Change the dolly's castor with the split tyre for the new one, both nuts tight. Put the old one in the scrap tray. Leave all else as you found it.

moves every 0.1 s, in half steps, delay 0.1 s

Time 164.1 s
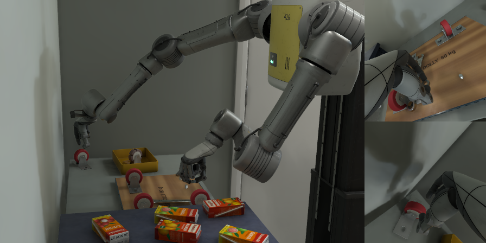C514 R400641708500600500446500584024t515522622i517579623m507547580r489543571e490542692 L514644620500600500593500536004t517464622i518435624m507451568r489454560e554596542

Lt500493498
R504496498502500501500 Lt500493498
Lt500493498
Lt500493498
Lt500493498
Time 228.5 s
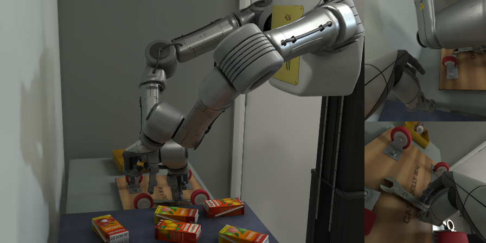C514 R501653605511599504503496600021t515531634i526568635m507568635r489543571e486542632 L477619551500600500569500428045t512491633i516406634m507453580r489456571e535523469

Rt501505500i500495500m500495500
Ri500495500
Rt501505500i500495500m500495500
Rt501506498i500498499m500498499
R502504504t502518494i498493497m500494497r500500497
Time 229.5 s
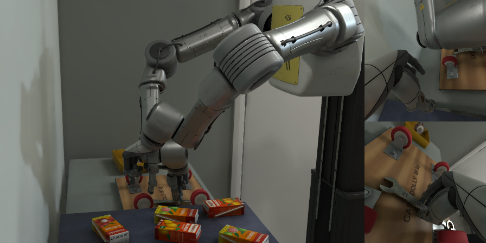C514 R501653605511599504503496600012t516534634i524563635m507562634r489543567e486542632 L477619551500600500569500428045t512491633i516406634m507453580r489456571e535523469

Rt503530488r500501497
Rt503530488r500501497
R502498507t503529489i499486495r500501497 L506494502500498500500
R502490507t502529489r500501497 L512490502500494500500
R502470504t502529489 L524486499500482500500
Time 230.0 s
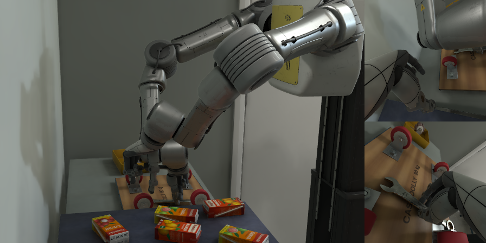C514 R501652605511599504503495600012t516535634i526563635m506563635r489545562e486542632 L478618551500600500571500429045t512491633i516406634m507453580r489456571e536523468

R500450503502504501500t502529488m500488494r500501498 L538484498500472500500
R496428505502512501500t502529488r500502499 L548490495499468502500
R489410507500520500500t502529488 L548496495499468502500
R483406512498534499500t502529488 L535500498500474500500e522526492
R474412515500548500500t502529489 L522502502500484500500
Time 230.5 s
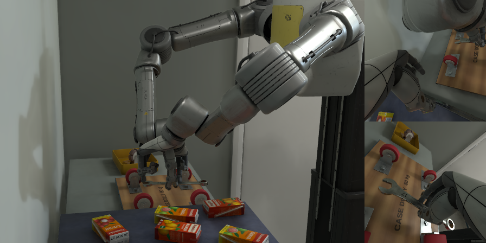C514 R499635606510599503514495599012t516535634i527563635m507563635r489547560e482531637 L488616549500600500586500449045t512491633i516406634m507453580r489456571e545531463

R469428519500556500500t502528489i496486494
R469444519498560499500t502528489
R469460519500562500500t502529489
R469470519500564500500t502529488
R470480517500562500500t502529488
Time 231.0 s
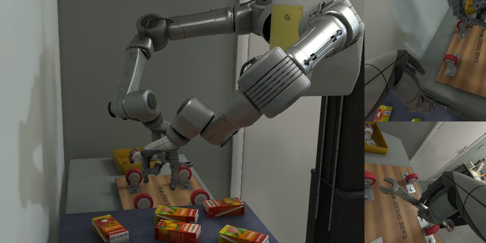C514 R490618610510599497568495573012t516535634i525563635m507563635r489547560e478522658 L489616549500600500588500453045t512491633i516406634m507453580r489456571e547533463

R470486517500562500500t502528488
R469492519500562500500t502528489
R469494519500562500500t502528489
R470498517499562502500t501528489
R472502515499560502500t501528489
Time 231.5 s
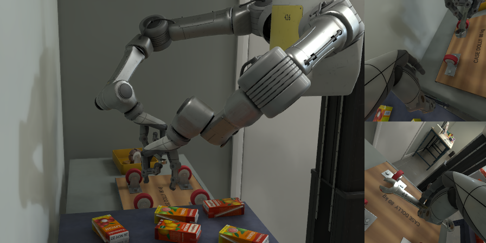C514 R481616614507599493596495528012t516535634i525563635m507563635r489547560e480523672 L489616549500600500588500453045t512491633i516406634m507453580r489456571e547533463

R470504517500560500500t501528489
R470506517500562500500t501528489e515508548 L503498500
R472508515499562502500t501528489
R472510515500560503500t501528489
R472510515500560503500t501528489
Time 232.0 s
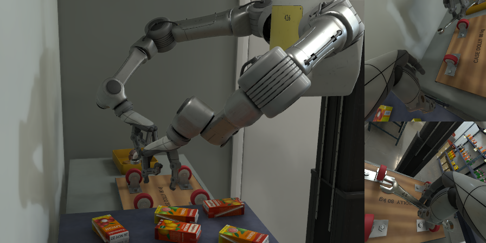C514 R472619618501600491594496466012t516535634i525563635m507563635r489547560e485526689 L489616549500600500588500453045t512491633i516406634m507453580r489456571e547533462

R472512515500562500500t501528489
R472514515500562500500t501528489 L502498501500498500500
R472516515499560502500t501528489
R471516513499560502500t501528489
R473516514500562500500t501528489
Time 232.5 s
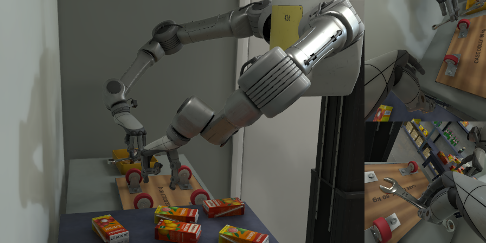C514 R463623622497600492564496423012t516535634i525563635m507563635r489547560e490529699 L489616549500600500589500454045t512491633i516406634m507453580r489456571e547533463

R473518514502562501500t501528489
R471520513500562503500t500528489
R473520511499560502500t500528489
R473522511499560502500t500528489
R473524511502562501500t500528489
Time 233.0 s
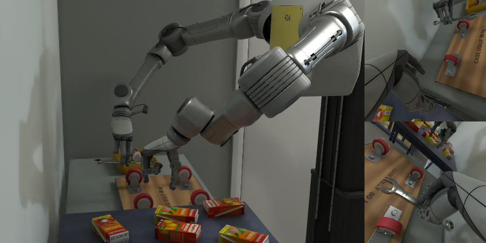C514 R454629626494600496505496400012t516535634i525563635m507563635r489547560e496531709 L489616549500600500589500454045t512491633i516406634m507453580r489456571e547533463

R470524511502562501500t500528489
R471524510499560502500t500528489
R471526510499560502500t500528489
R471526510502562501500t500528489
R471526510502562501500t500528489
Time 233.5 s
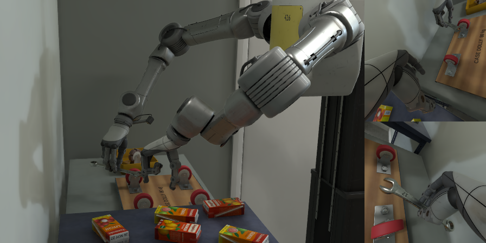C514 R445637630494600500448497414012t516535634i525563635m507563635r489547560e495530707 L489616549500600500589500454045t512491633i516406634m507453580r489456571e547533463

R471528510500560500500t500528489
R471530510500560500500t500528489
R471530510502560501500t500528489
R473532511502560501500t499528489
R474534510502558501500t499528489
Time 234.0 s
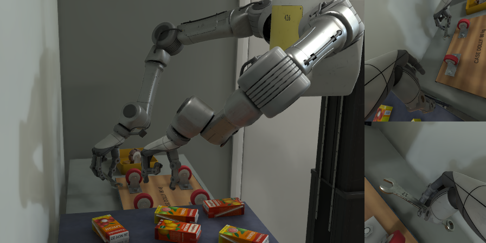C514 R436646634496600502410497457012t516535634i525563635m507563635r489547560e489531697 L489616549500600500589500454045t512491633i516406634m507453580r489456571e547533463

R475534508503552500500t499528489e483526445
R483526504503538500500t499528489e485520452
R492516501502524501500t499528489e491516467
R498506499t499528489e497512482
R501498498502502501500t499528489 L504498501
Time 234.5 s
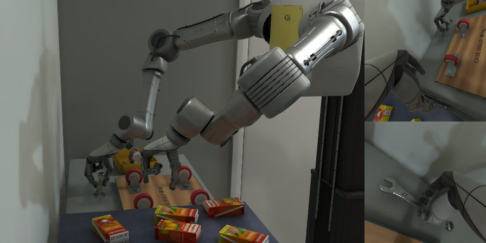C514 R431652636498600504401498487012t516535634i525563635m507563635r489547560e487536689 L489616549500600500589500454045t512491633i516406634m507453580r489456571e547533463

Rt499528489
Rt499528489
Rt499528489
Rt499528489
R501498498t499528489
R501498496t499528489 L501500498
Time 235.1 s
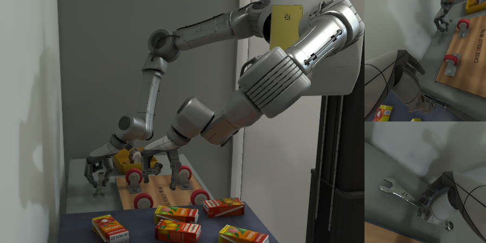C514 R431652636498600505401498486012t516535634i525563635m507563635r489547560e487536688 L489616549500600500589500454045t512491633i516406634m507453580r489456571e547533463

Rt498528489
Rt498528489 L503498500
R502496501t498528489
Rt498528489
R502498501t498527489
R504504501502502501500t498527489
R504510501503502503500t498527489
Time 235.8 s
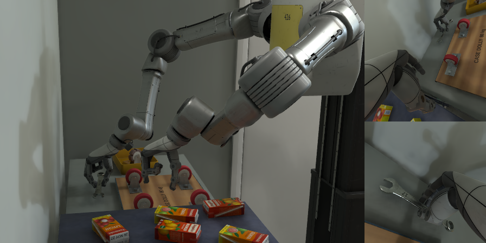C514 R431652636497600505401498487012t516535634i525563635m507563635r489547560e487536688 L489616549500600500589500454045t512491633i516406634m507453580r489456571e547533463

R504514501503502505500t498528489
R503514503t498528489
R503514503t498527489
R502510501502500501500t498527489
R504506501t498527489
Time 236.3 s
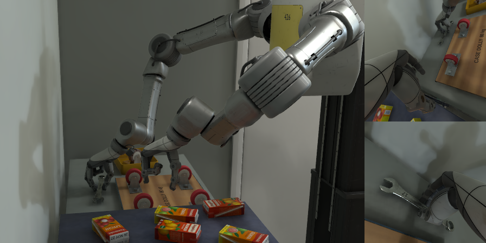C514 R431657636495600507401496488012t516535634i525563635m507563635r489547560e488541686 L489616549500600500589500454045t512491633i516406634m507453580r489456571e547533463

Rt497527489
R503498500t497527489
Rt497527489
Rt497528489
Rt497527489
Rt497527489
Rt497527489
R503498503t497527489
Rt497527490i498486495
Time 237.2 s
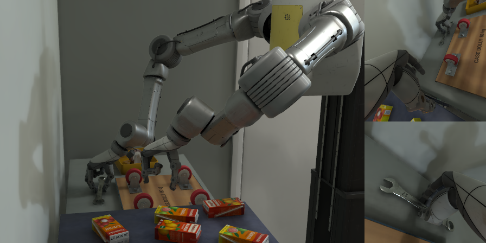C514 R432657636495600507401496488012t516535634i525563635m507563634r489547560e488541686 L489616549500600500589500454045t512491633i516406634m507453580r489456571e547533463

Rt497527490
Rt497527489
Rt497527489
Rt497521493i499490496m499491496
Rt499507498i500496499m500497499
Rt500499500i499500500m500501500
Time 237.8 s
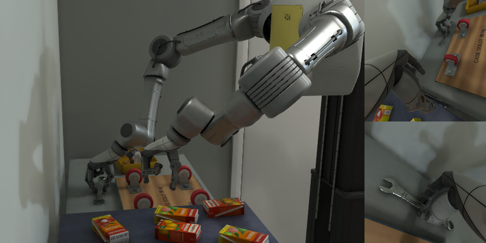C514 R432657636495600507401496488012t516534634i526563635m507563635r489547560e488541686 L489616549500600500589500454045t512491633i516406634m507453580r489456571e547533463

Ri499501500
Rt500499500i499501500
Ri500501500m500501500
Rt500497500i500503500m500503500
Rt499493500i500508500m500508500r500498503
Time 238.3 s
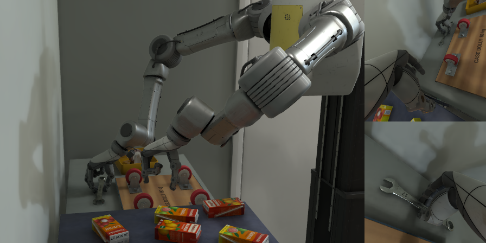C514 R432657636495600507401496488017t516533634i525566636m507566635r489547560e488541686 L489616549500600500589500454045t512491633i516406634m507453580r489456571e547533463

Rt499492500r500497507
Rt499493500r500497507
Rr500498507
hold
Rr500500503
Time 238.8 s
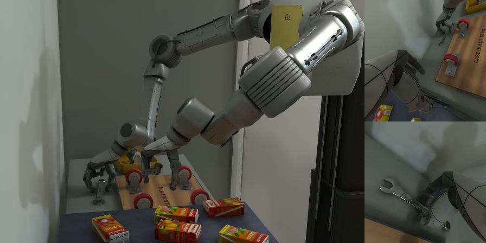C514 R432657636495600507401496488032t514525634i525573636m507573635r489543569e488541687 L489616549500600500589500454045t512491633i516406634m507453580r489456571e547533463

R503494500t500500501
R503486500r500500501
R503474503t500503500e493478502
R508462506498500499500t501503500e491468508
R518444512497498497500e495452527
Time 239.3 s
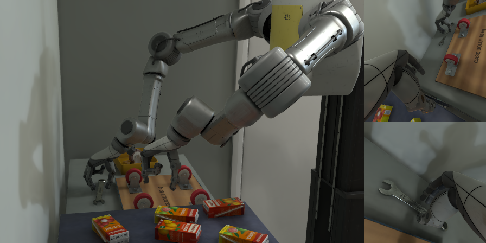C514 R432654636495600507401496488031t514526634i525573636m507573635r489543571e488539687 L489616549500600500589500454045t512491633i516406634m507453580r489456571e547533463

R527432520497494497500t500499500i500502499m500502500e501440543
R537420531495492496500t499495500i500505500m500506501e510432557
R546416535494492495500t499492500i500509500m500509500e519426568
R544424534494492495500t499492500i500508500m500509500e521430559
R538436529494492495500
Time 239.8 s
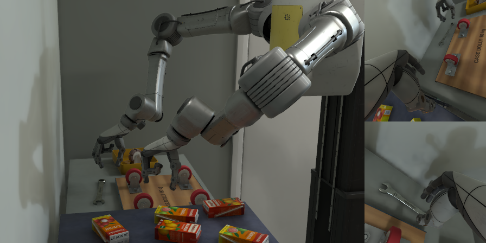C514 R441634643497600502402497483042t514522634i525580636m507580635r489543571e490522701 L489616549500600500589500454045t512491633i516406634m507453580r489456571e547533462

R526456519
R517476511498498496500
R507488504500498497500
hold
R502500501
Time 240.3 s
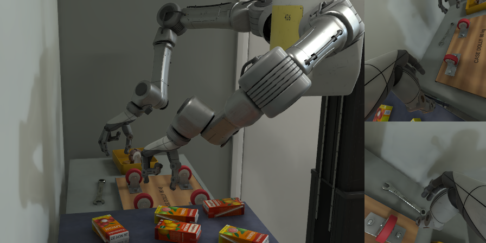C514 R446626647500600500402500479049t513518634i525583635m507584635r489543571e494512710 L489616549500600500589500454045t512491633i516406634m507453580r489456571e547533463

hold
hold
hold
hold
R503498500
